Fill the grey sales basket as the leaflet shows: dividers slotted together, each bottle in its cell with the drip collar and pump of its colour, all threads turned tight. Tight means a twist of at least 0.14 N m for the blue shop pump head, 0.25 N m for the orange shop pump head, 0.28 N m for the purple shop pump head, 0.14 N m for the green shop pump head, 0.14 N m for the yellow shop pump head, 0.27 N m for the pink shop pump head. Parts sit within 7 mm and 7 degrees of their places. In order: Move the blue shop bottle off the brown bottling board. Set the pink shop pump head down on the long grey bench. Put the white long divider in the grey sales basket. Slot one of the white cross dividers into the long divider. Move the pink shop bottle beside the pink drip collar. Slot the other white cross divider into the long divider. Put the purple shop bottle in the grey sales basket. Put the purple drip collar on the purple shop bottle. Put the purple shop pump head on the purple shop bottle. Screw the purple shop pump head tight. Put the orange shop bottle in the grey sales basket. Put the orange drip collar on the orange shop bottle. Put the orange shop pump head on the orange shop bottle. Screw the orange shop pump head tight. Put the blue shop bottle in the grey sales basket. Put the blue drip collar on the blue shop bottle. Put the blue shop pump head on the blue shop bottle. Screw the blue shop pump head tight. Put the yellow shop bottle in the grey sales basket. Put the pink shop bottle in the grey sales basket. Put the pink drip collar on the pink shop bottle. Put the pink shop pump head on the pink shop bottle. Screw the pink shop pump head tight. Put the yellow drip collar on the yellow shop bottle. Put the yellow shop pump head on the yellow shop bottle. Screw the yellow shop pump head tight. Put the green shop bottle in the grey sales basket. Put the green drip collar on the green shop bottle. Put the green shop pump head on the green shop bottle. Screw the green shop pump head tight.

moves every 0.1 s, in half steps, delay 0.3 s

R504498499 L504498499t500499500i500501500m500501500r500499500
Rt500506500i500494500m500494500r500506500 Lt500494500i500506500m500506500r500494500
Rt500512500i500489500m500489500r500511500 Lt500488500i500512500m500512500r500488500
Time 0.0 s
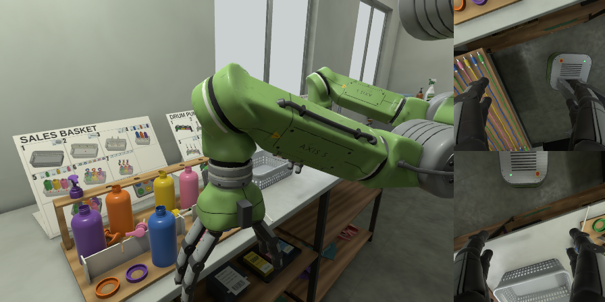C518 R568571437500600500409500458126t518426647i518574647m482574647r482426647e631523396 L499571328500600500591500542126t518574647i518426647m482426647r482574647e573528335

Rt500511500i500489500m500489500r500511500 Lt500489500i500512500m500512500r500488500
Rt500509499i500489499m500489499r500511499 Lt500491500i500511500m500511500r500489500
Rt500506500i500489500m500489500r500511500 Lt500494500i500511500m500511500r500489500
Rt500505500i500489500m500489500r500511500 Lt500495500i500511500m500511500r500489500
Rt500506500i500488500m500488500r500512500 Lt500495500i500511500m500511500r500489500
Rt500507500i500489500m500489500r500511500 Lt500493500i500511500m500511500r500489500
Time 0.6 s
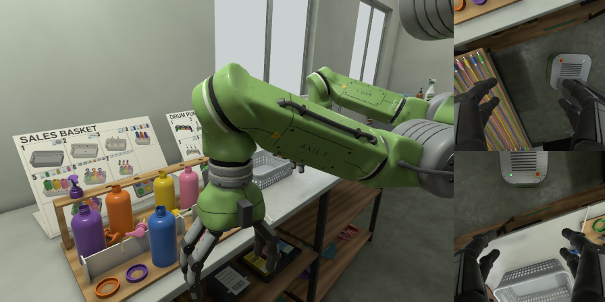C518 R568571437500600500409500458101t518441647i518557647m482557647r482443647e631523396 L499571328500600500591500542100t518559647i518443647m482443647r482557647e573528335

Rt500508500i500489500m500489500r500511500 Lt500492500i500511500m500511500r500489500
R504498499t500508500i500488500m500488500r500512500 L504498499t500491500i500512500m500512500r500488500
Rt500508500i500488500m500488500r500512500 Lt500491500i500512500m500512500r500488500
Rt500509500i500488500m500488500r500512500 L503498497t500491500i500512500m500512500r500488500
R503498497t500509500i500495500m500495500r500505500 Lt500492500i500505500m500505500r500495500
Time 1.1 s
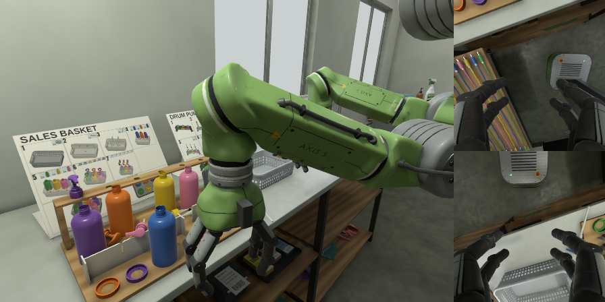C518 R568571437500600500409500458074t518451647i518541647m482541647r482459647e632523396 L500571328500600500591500542073t518548647i518459647m482459647r482541647e573528335

Rt500510500i500495500m500495500r500505500 L504498499t500490500i500505500m500505500r500495500
Rt500512500 Lt500488500
R504496499t500505499i500490498m500490498r500510498 L502496499t500495499i500511498m500511498r500489498
R504486499t500501500i500499500m500499500r500501500e500488500 L502486499t500499500i500501500m500501500r500499500e498494501
R502470499t500501500i500499500m500499500r500501500e500474500 L504470499t500498500e498478501
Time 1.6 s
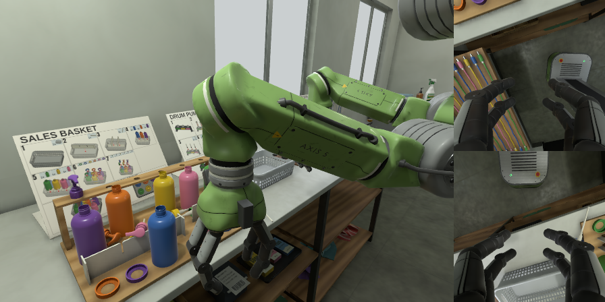C518 R568570437500600500409500458048t518466647i518530647m482530647r482470647e632523396 L500571327500600500591500542048t518534647i518470647m482470647r482530647e574528335

R502456499t500503501i500503501m500503501r500497501e498462501 L504456499e500464500
R504454499t500504500e500458500 L503454497i500498500m500498500r500502500e500458500
R504458499t500502500e500458500 L502456499e500458500
R502468499e500464500 L502466499e500464500
R502484499e500478500 L502482499e502478499
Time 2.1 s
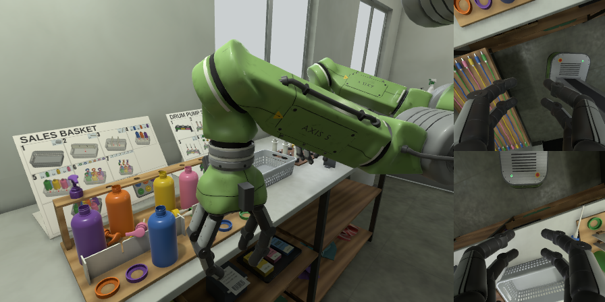C518 R568562437500600500409500458041t518471647i518528647m482528647r482472647e632515396 L500562327500600500591500542042t518529647i518472647m482472647r482529647e573521335

hold
hold
L504498499
L504498499
hold
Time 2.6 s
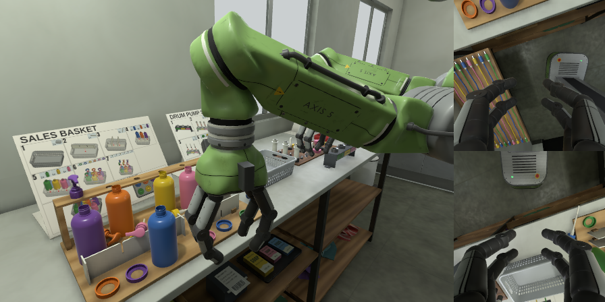C518 R568558437500600500409500458041t518471647i518528647m482528647r482472647e632510396 L500558327500600500591500542042t518529647i518471647m482471647r482529647e573516335

B505500495
B517499485
B530498474
B539497465
B545496460
B546495459
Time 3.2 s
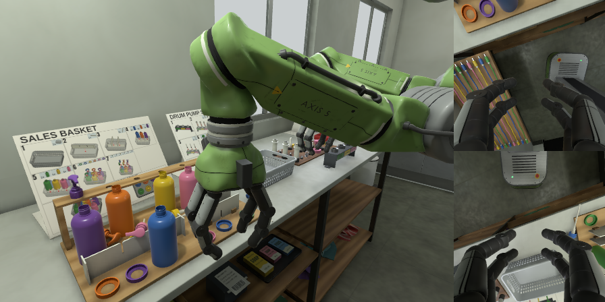C518 R570557441500600501408500461041t518471647i518528647m482528647r482472647e632510402 L498558334500600501592500539042t518529647i518471647m482471647r482529647e571516344

B542496463
B534497470
B522498480
B509499491
hold
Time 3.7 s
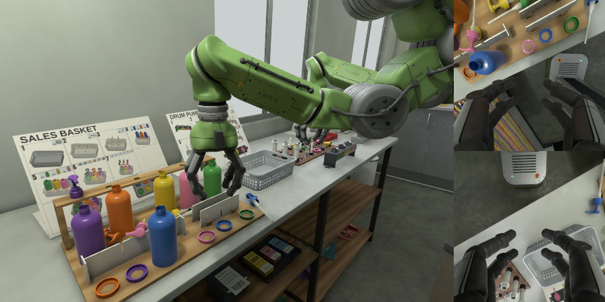C518 R578559474500600499403500475041t518471647i518528647m482528647r482472647e634510422 L491558378500600499597500525042t518529647i518471647m482471647r482529647e566516374

R501494491
hold
L500500506500502500500
hold
hold
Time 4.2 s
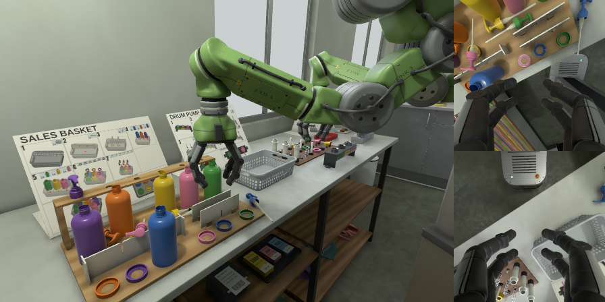C518 R581557476500600500403500477041t518471647i518528647m482528647r482472647e635510424 L492558382500600500597500523042t518529647i518471647m482471647r482529647e565516377

hold
hold
hold
L481502488500506500500t500505500i500495500m500495500r500505500e477506502
Re499500503 L455506480500512500500t500510500i500490500m500490500r500510500e452512503
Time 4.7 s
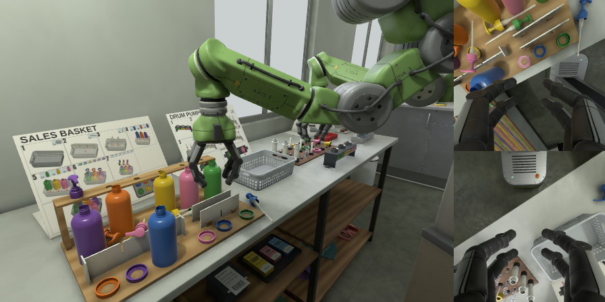C518 R580558478500600500403500477041t518471647i518528647m482528647r482472647e634510424 L491558384500600500598500522042t518529647i518471647m482471647r482529647e565516377

R501500502 L430510472500518500500
L412510464500522500500
L408512459501524502500i500497500m500497500r500503500e417488494
L415512460501522504500
L442514470501516504500
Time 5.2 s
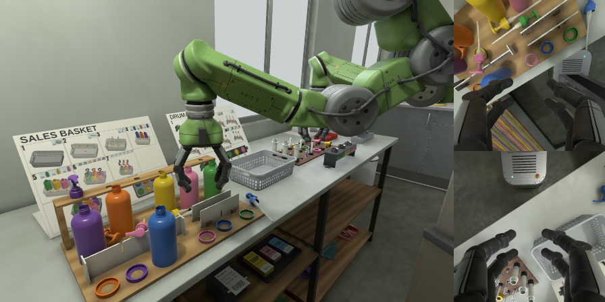C518 R581558477500600500403500477041t518471647i518528647m482528647r482472647e634510424 L480560379501600500599499512059t518538647i518463647m482463647r482537647e551517377

L470516483499508503500
L491510493499504503500
hold
L502498499
hold
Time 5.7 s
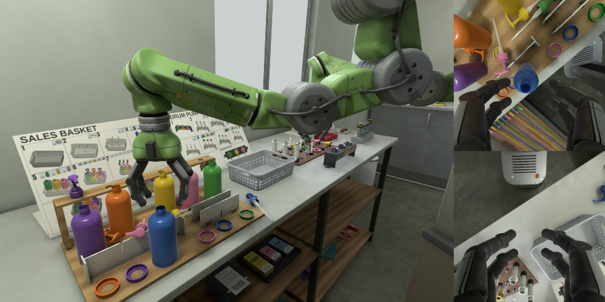C518 R580558477500600500403500477041t518471647i518528647m482528647r482472647e635510424 L463564371501600500600499497061t518539647i518461647m482461647r482539647e538516375

L501502497
L498516494
L495532493499498503500
L497550497
L501558497
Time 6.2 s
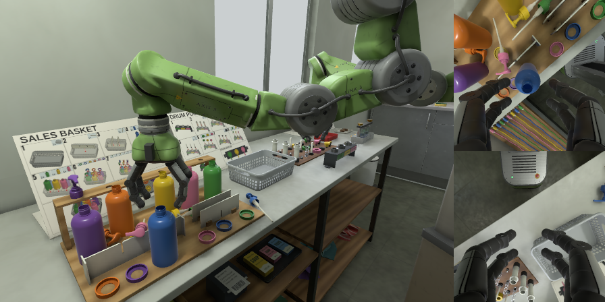C518 R580558477500600500403500477041t518471647i518528647m482528647r482472647e634510424 L462565371500600500600500497061t518539647i518461647m482461647r482539647e538517375

L504548499
L504532499
L502516499
hold
hold
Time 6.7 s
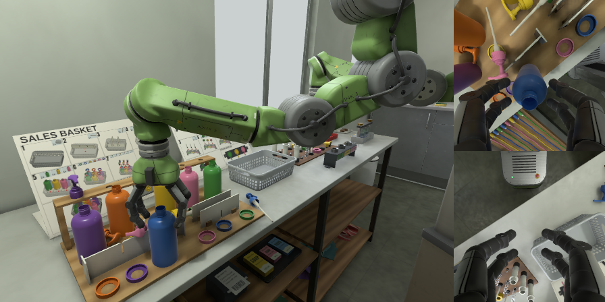C518 R580558477500600500403500477041t518471647i518528647m482528647r482472647e635510424 L462578371500600500600500498061t518539647i518461647m482461647r482539647e538523375

hold
Lt500497500i500503500m500503500r500497500
Lt500491500i500508500m500508500r500492500
Lt500488500i500512500m500512500r500488500
Lt500498500i500503500m500503500r500497500
Lt500494498i500510498m500510498r500490498
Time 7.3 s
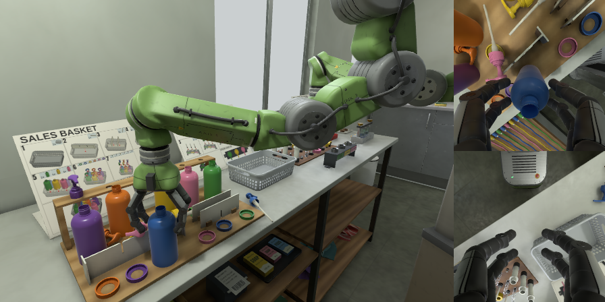C518 R580558477500600500403500477041t518471647i518528647m482528647r482472647e635510424 L461579371499600500600501498056t518536647i518464647m482464647r482536647e539524375

Lt500488496i500518495m500518495r500483495
L501494497t500482495i500524493m500524493r500476493
L498478494500502500500
L491460488500506500500
L478444476500512500500t500485496
L464434464500516500500
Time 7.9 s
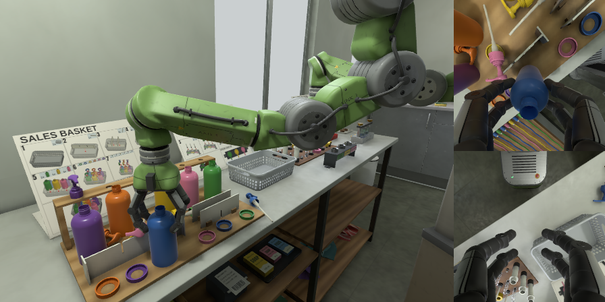C518 R580558477500600500403500477041t518471647i518528647m482528647r482472647e635510424 L461579370500600500600500497043t519529646i518470646m482470646r482530646e538523375

L451436454502520499500
L444448446500522500500
L436466440500522500500
L432484435500522500500e427460469
L429494434499522503500e428458466
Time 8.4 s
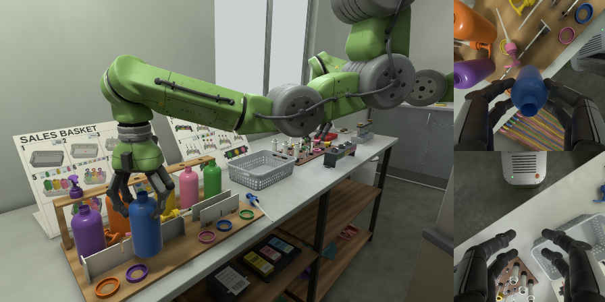C518 R581558477500600500403500477041t518471647i518528647m482528647r482472647e635510424 L452564362500600500599500483042t520529646i518470646m482471646r482529646e525513371

Re498498501 L431500433499522503500e430464466
L435516438499522503500
L439534443499522504500
L448550451499520504500
L460558461499516503500
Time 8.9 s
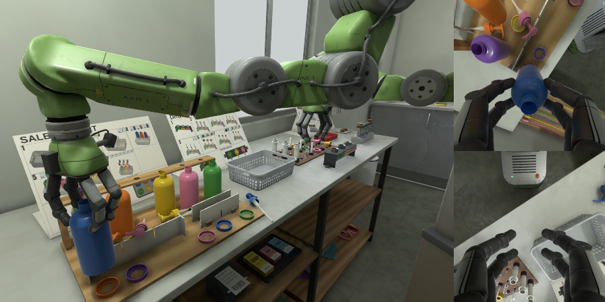C518 R580558477500600500403500477041t518471647i518528647m482528647r482472647e635510424 L434561346501600500594499465042t520529646i518470646m482471646r482529646e509504364

L477550478499510504500
L490534491499506504500
L499518496
hold
hold
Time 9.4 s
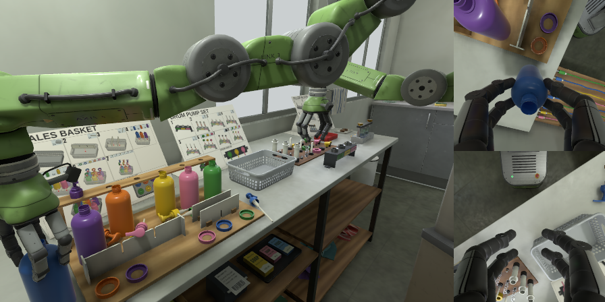C518 R580558477500600500403500477041t518471647i518528647m482528647r482472647e635510424 L421575334501600500586500449042t520529646i518470646m482471646r482529646e493498356

hold
L504500499
hold
L504500499504500499500
L503504497511500494500
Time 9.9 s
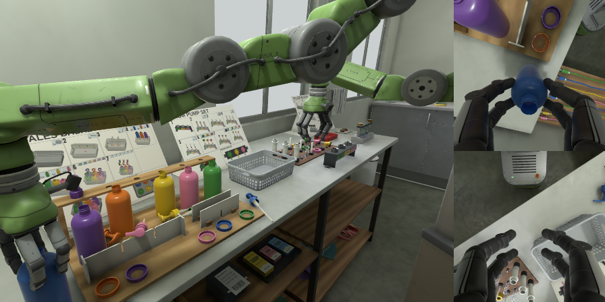C518 R581558477500600500403500477041t518471647i518528647m482528647r482472647e635510424 L420576334500600500586500449042t520529646i518470646m482471646r482529646e493498356

L503506497512500493500t498486496i501522494m501522494r501479494
L506504498509500497500i501522494m501522494r501479494
L508502499504500499500i501522494m501522494r501479494e488474491
Li501522494m501522494r501479494e490482495
Li501522494m501522494r501479494
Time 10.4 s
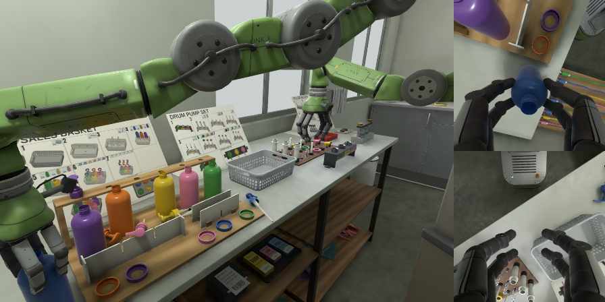C518 R580558477500600500403500477041t518471647i518528647m482528647r482472647e635510424 L420578334503600507586500449042t519529646i518471646m482471646r482529646e488492352

Li501522494m501522494r501479494
Li501522494m501522494r501479494
Li502522494m502522494r502479494
Li502522494m502522494r502479494
L514498497502500499500i502522494m502522494r502479494e503512497
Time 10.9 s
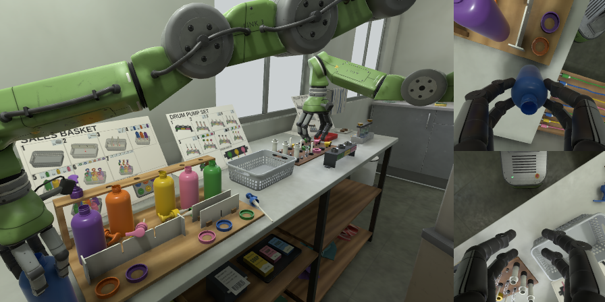C518 R580558477500600500403500477041t518471647i518528647m482528647r482472647e635510424 L420578334504600507586500449042t519529646i518471646m482471646r482529646e487489352

Re498500501 L522500496503500497500i502522494m502522494r502479494e514520497
L526502495503500497500i502522493m502522493r502479494
L525504497504500499500i502522493m502522493r502479494
L518508498i502522494m502522494r502479494e508522499
L512514498i502522494m502522494r502479494e501514497
L508510499i502522494m502522494r502479494e497504499
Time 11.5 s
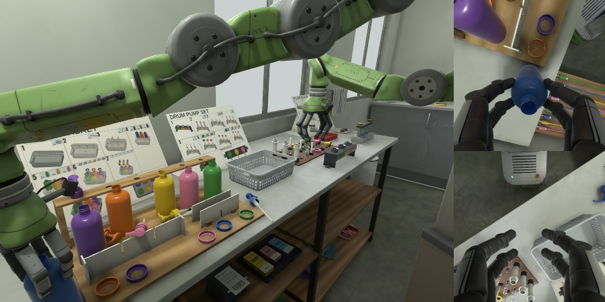C518 R580558477500600500403500477041t518471647i518528647m482528647r482472647e635510424 L424579333506599509586500449042t519529646i518471646m482471646r482529646e491494351

L509510501i502522494m502522494r502479494e497502499
L507510502501500497500i502522494m502522494r502479494e499500498
Li502522494m502522494r502479494
Li502522494m502522494r502479494
Li502522493m502522493r502479494
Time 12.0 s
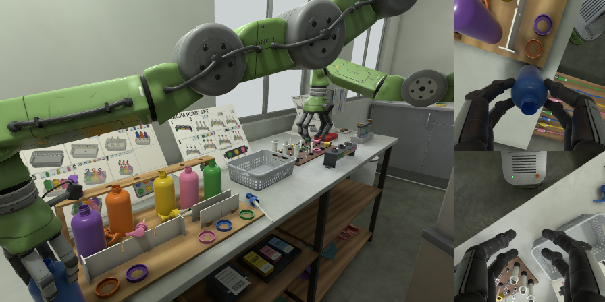C518 R581558477500600500403500477041t518471647i518528647m482528647r482472647e635510424 L425580333505599510586501449042t519529646i518471646m482471646r482529646e491495351

L510506503498500501500i502522493m502522493r502479494e509524507
L510502505496500501500i502522494m502522494r502479494e520540514
L509498507494500502500i502522494m502522494r502479494
L510496511492500503500i502522494m502522494r502479494
L510498511491500505500i502522494m502522494r502479494
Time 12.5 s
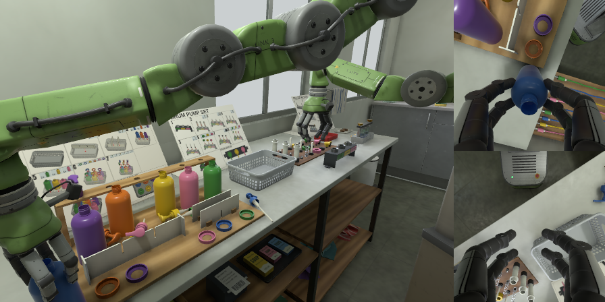C518 R580558477500600500403500477041t518471647i518528647m482528647r482472647e635510424 L425580333505599509586500449042t519529646i518471646m482471646r482529646e493499352

L510500511491500505500i502522494m502522494r502479494
L510502509493500505500i502522493m502522493r502479494
L508506505496500501500i502522493m502522493r502479494
Li502522493m502522493r502479494
Li502522494m502522494r502479494
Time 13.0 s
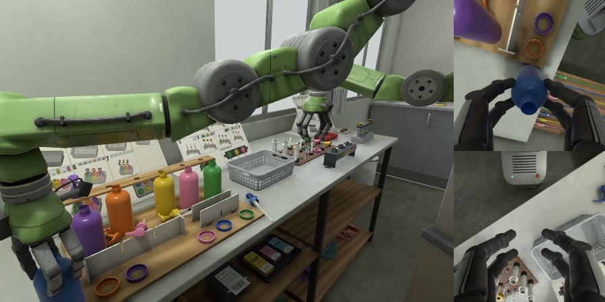C518 R581558477500600500403500477041t518471647i518528647m482528647r482472647e635510424 L426579335500600501586500449042t519529646i518471646m482471646r482529646e500508357

Li502522494m502522494r502479494
Li502522494m502522494r502479494
L505506502500500500500i502522494m502522494r502479494
L501502497i502522494m502522494r502479494
L498500494i502522494m502522494r502479494
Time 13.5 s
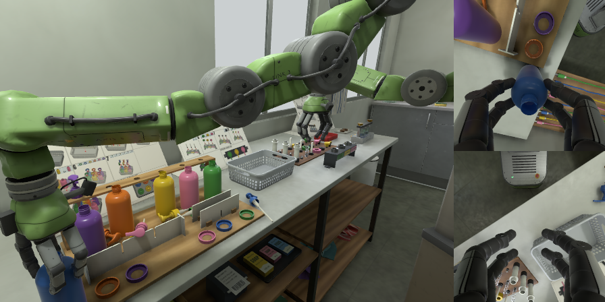C518 R580558477500600500403500477041t518471647i518528647m482528647r482472647e635510424 L426579335500600500586500449042t519529646i518471646m482471646r482529646e500508357

L495502493i502522493m502522493r502479494
L495502493i502522493m502522493r502479494
L498500494i502522493m502522493r502479494
Li502522493m502522493r502479494
Li502522493m502522493r502479494
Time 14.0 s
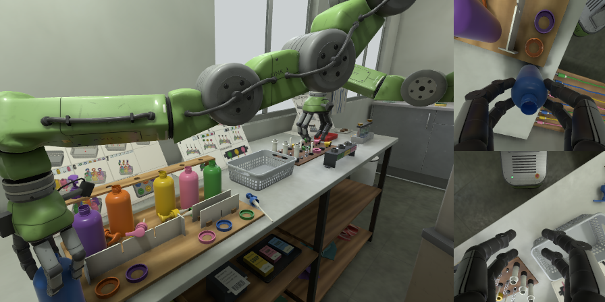C518 R580558477500600500403500477041t518471647i518528647m482528647r482472647e635510424 L425580334500600500586500449042t519529646i518471646m482471646r482529646e498507357

Li502522493m502522493r502479494
Li502522493m502522493r502479494
Li502522493m502522493r502479494
L502500499i502522493m502522493r502479494
L504502499i502522493m502522493r502479494
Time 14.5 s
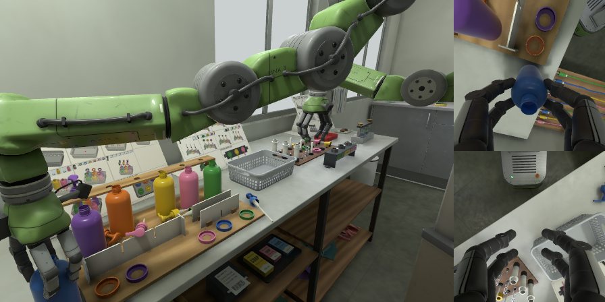C518 R581558477500600500403500477041t518471647i518528647m482528647r482472647e635510424 L425580334500600500586500449042t519529646i518471646m482471646r482529646e498507356

L504504499i502522493m502522493r502479494
Li502522493m502522493r502479494
L504502501i502522494m502522494r502479494
Li502522494m502522494r502479494
Li502522494m502522494r502479494
